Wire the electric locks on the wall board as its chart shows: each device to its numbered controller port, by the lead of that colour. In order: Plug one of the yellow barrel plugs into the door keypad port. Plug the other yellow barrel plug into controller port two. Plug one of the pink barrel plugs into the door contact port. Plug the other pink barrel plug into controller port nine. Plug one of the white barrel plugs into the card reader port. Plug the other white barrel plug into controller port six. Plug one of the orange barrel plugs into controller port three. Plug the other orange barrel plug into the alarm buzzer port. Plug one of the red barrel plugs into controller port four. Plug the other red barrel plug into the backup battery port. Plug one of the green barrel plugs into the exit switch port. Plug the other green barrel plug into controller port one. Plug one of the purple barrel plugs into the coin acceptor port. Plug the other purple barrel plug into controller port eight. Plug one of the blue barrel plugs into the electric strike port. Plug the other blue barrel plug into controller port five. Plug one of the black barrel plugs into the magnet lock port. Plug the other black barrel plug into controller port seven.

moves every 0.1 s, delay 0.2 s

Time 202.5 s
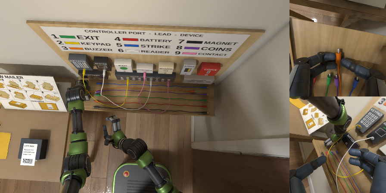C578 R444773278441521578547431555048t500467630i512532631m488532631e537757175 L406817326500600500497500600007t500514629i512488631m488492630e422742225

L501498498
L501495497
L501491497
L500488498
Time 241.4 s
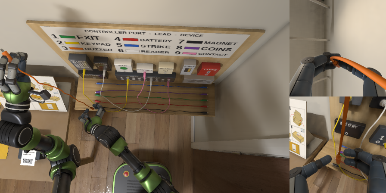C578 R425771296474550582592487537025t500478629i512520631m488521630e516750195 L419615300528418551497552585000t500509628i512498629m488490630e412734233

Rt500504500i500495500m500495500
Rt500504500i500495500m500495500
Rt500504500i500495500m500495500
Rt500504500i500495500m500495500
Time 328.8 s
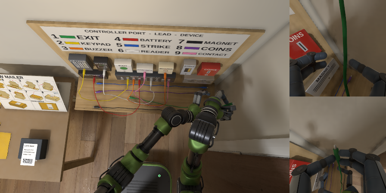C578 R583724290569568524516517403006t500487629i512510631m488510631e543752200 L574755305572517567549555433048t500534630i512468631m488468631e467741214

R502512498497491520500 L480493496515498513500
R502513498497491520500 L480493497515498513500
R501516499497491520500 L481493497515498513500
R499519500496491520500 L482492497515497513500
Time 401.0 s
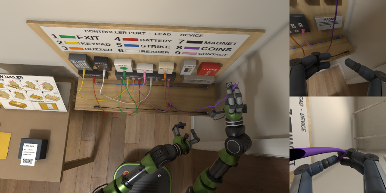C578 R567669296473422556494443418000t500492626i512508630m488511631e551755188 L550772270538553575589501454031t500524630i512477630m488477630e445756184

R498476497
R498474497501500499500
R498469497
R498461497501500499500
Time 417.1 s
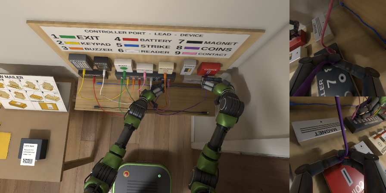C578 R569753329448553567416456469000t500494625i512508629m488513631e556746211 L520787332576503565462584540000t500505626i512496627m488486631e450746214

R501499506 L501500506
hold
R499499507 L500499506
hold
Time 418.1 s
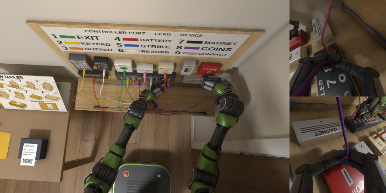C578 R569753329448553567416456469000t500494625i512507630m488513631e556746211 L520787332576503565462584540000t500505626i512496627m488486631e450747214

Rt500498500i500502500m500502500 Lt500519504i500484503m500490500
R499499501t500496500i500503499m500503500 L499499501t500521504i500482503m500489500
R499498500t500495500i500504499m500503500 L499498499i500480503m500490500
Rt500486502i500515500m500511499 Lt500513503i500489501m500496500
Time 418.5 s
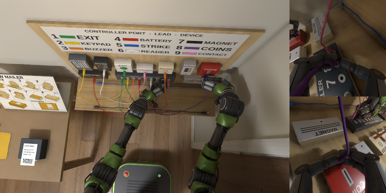C578 R569753330448553567416456469004t500492625i512510630m488517631e556746211 L520787333576503565462584539019t500517627i512483630m488478631e449747214

R499497498t500492503i500510501m500505499 L498500497500500500500t500505500i500495500m500498500
R500494494t500487503i500518501m500511499 L495499493t500509500i500494500m500494500
R502492490t500485502i500516500m500511502 L491498490t500508500i500495500
R504491488i500510500m500507500 L488498488t500504500
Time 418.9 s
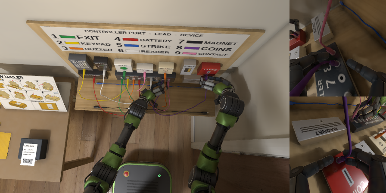C578 R569753330448553567416456469023t500482627i512521630m488524630e556746211 L520787333576503565462584539039t500529629i512473631m488474630e449747213

R505490487t500492501m500503500 L487498487t500499500
R504490484i500500501 L487497484t500498500
R502490479 L488493480
R498490472t500499500 L489489473
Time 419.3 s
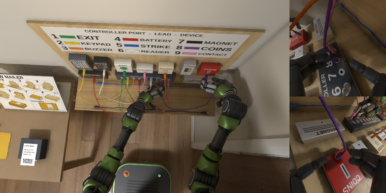C578 R571750326448553567416456470047t500468629i512532630m488532631e557747209 L516787329575504566462584539049t500534630i512468631m488468631e447749209

R495489465 L490484466
R493488461 L491482461
R493488460 L492480459
R493489460 L492480459
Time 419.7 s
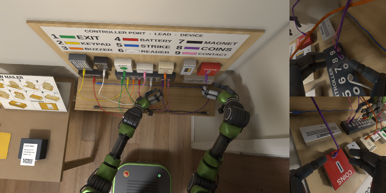C578 R571747317448553567415456470048t500467629i512532631m488532631e556749204 L513783320575504566462584539048t500533630i512468631m488468631e443753200

R493489460 L492481460
R493489460 L492481460
R493489463 L493482462
R494492473 L495486473
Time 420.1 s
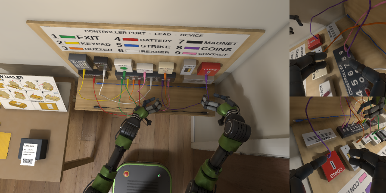C578 R569743302448553567415456470048t500467629i512532631m488532631e553753194 L510776305575504566462584539048t500533630i512468631m488468631e436757184

hold
L499497495
hold
hold
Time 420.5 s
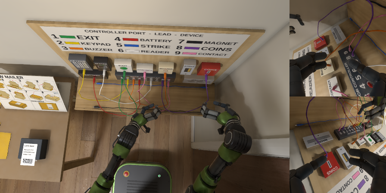C578 R567741295448553567415456470048t500467629i512532631m488532631e551755190 L509772298575504566462584539048t500533630i512468631m488468631e433757178

hold
hold
hold
hold
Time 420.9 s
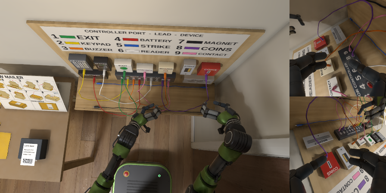C578 R567741295448553567416456469048t500467629i512532631m488532631e551755190 L509773298576503565462584539048t500533630i512468631m488468631e433758178

hold
hold
hold
hold
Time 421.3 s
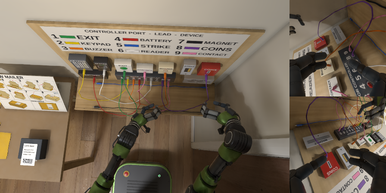C578 R567741295448553567416456469048t500467629i512532631m488532631e551755190 L509773298576503565462584539048t500533630i512468631m488468631e433758178

hold
hold
hold
R500503485498510511500t500492511i500508511m500509511 L501491481496499495500
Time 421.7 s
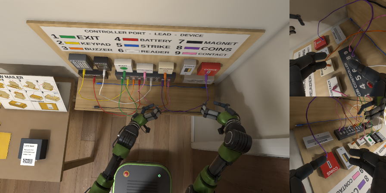C578 R567741295448553567416456469048t500467629i512532631m488532631e551755190 L509773298576503565462584539048t500533630i512468631m488468631e433758178

R500506470496521521500t500483516i500513515m500513515 L503482463493498490500
R499507459495529529500t500478513i500519512m500519512 L504476449490497486500
R498507455495532531500t500476506i500523506m500523506 L506473446488497484500
R499507458495534531500t500474502i500523503m500523503 L512477452483496480500
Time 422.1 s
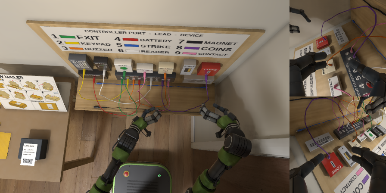C578 R568742288452546574421440487078t500451644i512546645m488546644e548756182 L510768289574501567469589533048t500533630i512468631m488468631e430758171

R499509464496535531500 L520482462478496476500
R500509472497536530500i500512500m500512500 L527489476473495473500
R501510479499536529500i500506499 L532494487471495473500
R502509484500536528500 L535497493469495474500
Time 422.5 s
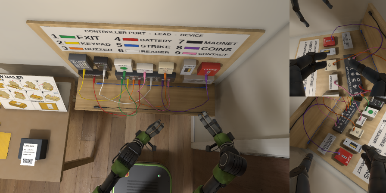C578 R568745277467537587445418514126t500426646i512569647m488569647e542758170 L515762276571498570489598514048t500533630i512468631m488468631e425757166

R503509488500537527500 L536500495467495475500
R503508492501538527500 L536505496465496477500
R503508495501538527500 L535512497464497478500
R503509498502538527500 L532526497465498481500
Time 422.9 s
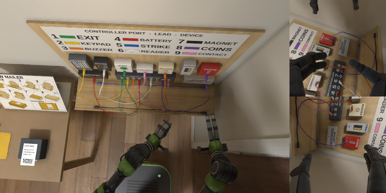C578 R569748272496531595484406530126t500425646i512574647m488574647e536757158 L526762274566504575520596478048t500533630i512468631m488468631e429758171

R503509499502538527500 L528536497468499484500
R504508499501539526500 L518530498478499490500
R504507499501539526500
R503507500501539526500 L502505499
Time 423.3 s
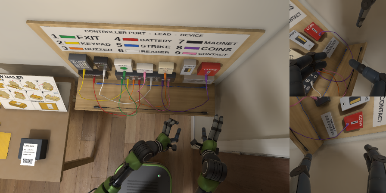C578 R572751272532535588532409525126t500425646i512574646m488574647e537756154 L538772273566520573541571443048t500533630i512468631m488468631e436757179

R503507500500539526500
R504507500500539526500
R504507501499539526500
R505507501499539526500
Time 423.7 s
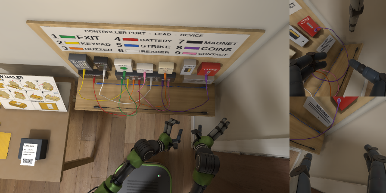C578 R573754271553546571561421505126t500425646i512574646m488574647e539757158 L538773273566521572542569441048t500533630i512468631m488468631e436757180

R505507501499539525500
R506508501499539525500
R506509503499539525500
R507510505500539526500
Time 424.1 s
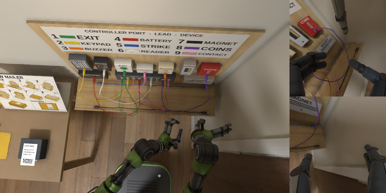C578 R576757272563567540578445469126t500425646i512574646m488574647e542758173 L538774273566521572542569441048t500533630i512468631m488468631e436757180

R507513508500539526500
R507516511501539526500
R508520514502538526500
R508524518504538526500
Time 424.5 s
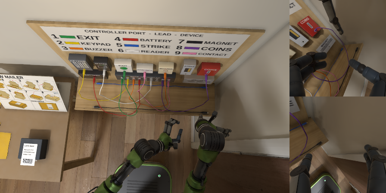C578 R578762274552585512569467435126t500425646i512574646m488574647e545756185 L538773273566521572542569441048t500533630i512468631m488468631e436757180

R508528522505538527500
R507532526505537527500
R507536530506536526500
R504540535506533523500
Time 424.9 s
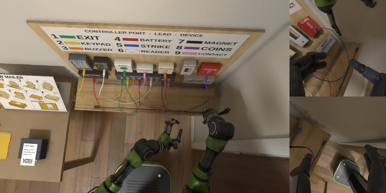C578 R580770280529596499545486412126t500425646i512574646m488574647e548755191 L538773273566521572542569441048t500533630i512468631m488468631e436757180

R502544539505530518500
R498545543504523511500
R494546545503516505500
R492546546502511501500
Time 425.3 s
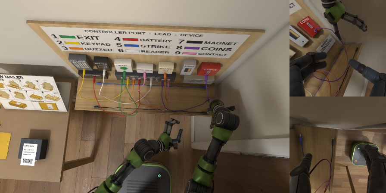C578 R581787294501600498507498400126t500425646i512574646m488574647e553752199 L538773273566521572542569441048t500533630i512468631m488468631e436757180

R492543543502508499500
R494531530
R496516515501502498500
hold
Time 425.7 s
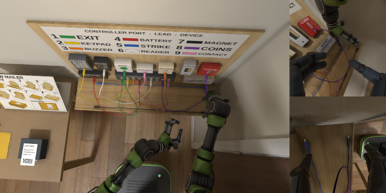C578 R579800307499600499496499400126t500425646i512574646m488574647e553749206 L538774273566521572542569441048t500533630i512468631m488468631e436757180

L499499498
hold
hold
hold
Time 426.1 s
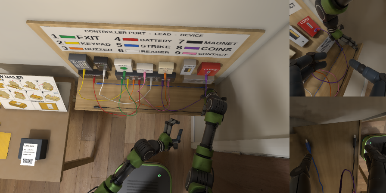C578 R579802309500600500495500400126t500425646i512574646m488574647e553748209 L538773273566521572542569441048t500533630i512468631m488468631e436757179

R499505506
R499511512
R499514517
R499514516
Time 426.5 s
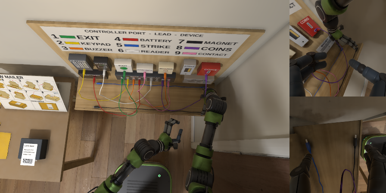C578 R579803311500600500495500400126t500425646i512574646m488574647e553747209 L538774273566521572542569441048t500533630i512468631m488468631e436757179

R499511514
R499510510
R499509506501500500500
R499508503
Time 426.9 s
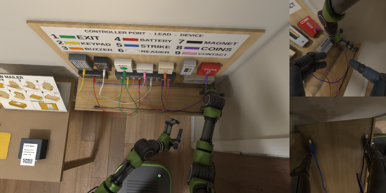C578 R579808316500600499495499400126t500425646i512574646m488574647e554744215 L538774273566521572542569441048t500533630i512468631m488468631e436757179

R499508501
R499507499t500502500i500499500m500499500
R499505498t500507502i500494502m500495501
R499502496t500509503i500493503m500493502
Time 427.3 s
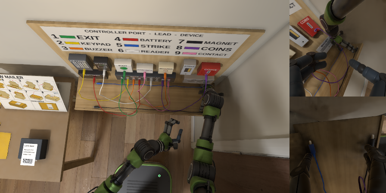C578 R578812318500600500495500400126t500425646i512573647m488574647e555743217 L538774273566521572542569441048t500533630i512468631m488468631e436757179

R499501495t500508503i500493502m500494502
R499500495t500507502i500495501m500495501
R499500495t500506501i500495501m500495501
R499500495t500507501i500496501m500495501
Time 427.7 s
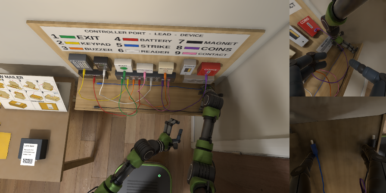C578 R578813317500600500495500400118t500432648i512567649m488568649e555743216 L538774273566521572542569441048t500533630i512468631m488468631e436757179

R499500495t500507501i500495501m500495501
R499500495t500507501i500494501m500495501
R499501495t500507501i500494501m500494501
R499501494t500507501i500494501m500494501
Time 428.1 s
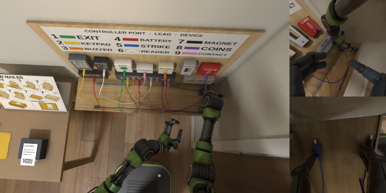C578 R578812316500600500495500400107t500439649i512563649m488563649e554744215 L538774273566521572542569441048t500533630i512468631m488468631e436757179

R499501494t500507500i500493500m500493500
R499501494t500507500i500493500m500493500
R499502495t500508500i500493500m500493500
R499502495t500509499i500492500m500492500
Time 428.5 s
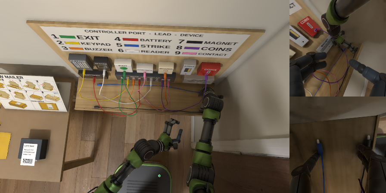C578 R578812314500600500495500400094t500446649i512557649m488557649e554745214 L538773273566521572542569441048t500533630i512468631m488468631e436757179

R499502495t500510499i500491500m500491500
R499502495t500511499i500490500m500490500
R499502495t500511498i500488499m500488499
R499502495t500513497i500486498m500486498
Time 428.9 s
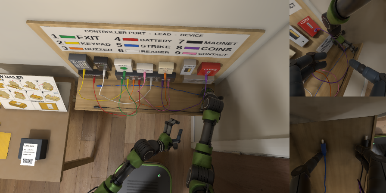C578 R578812313500600500495500400081t500454648i512552649m488552649e554746213 L538773273566521572542569441048t500533630i512468631m488468631e436757180

R499502495t500516495i500482497m500482497
R499501495t500515495i500482497m500482497
R499500496t500486500i500507499m500506499
R499500496t500484501i500511500m500510500
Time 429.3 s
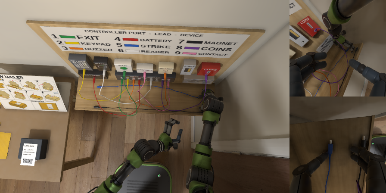C578 R578813311500600500495500400049t500470644i512536647m488537647e554746211 L538774273566521572542569441048t500533630i512468631m488468631e436757180

R499500495t500485500i500513499m500513499
R499501495t500495499i500508498m500508498
R500497496
R500491499t500503495i500497494m500497494
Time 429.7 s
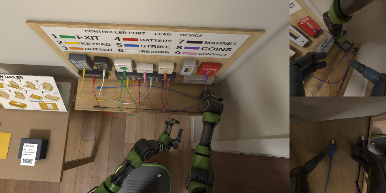C578 R578813310500600500495500400069t500457644i512543646m488543646e553747210 L538774273566521572542569441048t500533630i512468631m488468631e436757179

R500486501t500512485i500486486m500485486
R500483502i500485487m500485487
R501482503t500511491i500487492m500488492
R501482504t500510497i500489497m500490497
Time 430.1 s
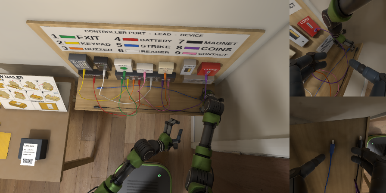C578 R578810310500600500495500400053t500465635i512535636m488535636e553747209 L538774273566521572542569441048t500533630i512468631m488468631e436757179

R502483504t500502499i500498499m500498499
R502483504t500507497i500495498m500494498
R501488503t500502500i500499500m500498500
Rt500507498i500495499m500495499
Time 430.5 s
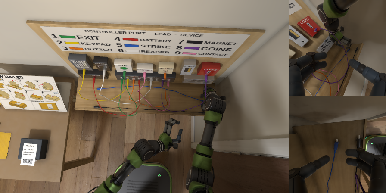C578 R579805312500600500495500400035t500473629i512525630m488526630e554747210 L538774273566521572542569441048t500533630i512468631m488468631e436757179

R500497500t500501501i500498501m500498501
Rt500504499i500497500m500497500
Rt500509496i500493498m500493498
Rt500502500i500498500m500498500
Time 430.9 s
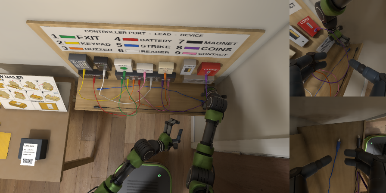C578 R579803312500600500495500400026t500478628i512522630m488522630e554746211 L538774273566521572542569441048t500533630i512468631m488468631e436757179

Rt500497502i500501501m500501501
Rt500494503
R500504498500502500500t500497502
R501512498500506500500
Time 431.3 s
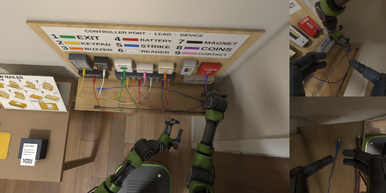C578 R579803312500600500495500400022t500480628i512519630m488519630e554746212 L538774273566521572542569441048t500533630i512468631m488468631e436757179

R502519497500508500500
R501521498500507499500
R501520498
R500517498
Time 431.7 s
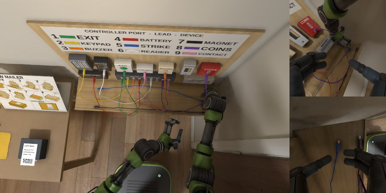C578 R580808312500600500488500401025t500478630i512520631m488520631e554746211 L538774273566521572542569441048t500533630i512468631m488468631e436757179

R499514499
R499513499
R499512499
R499512499
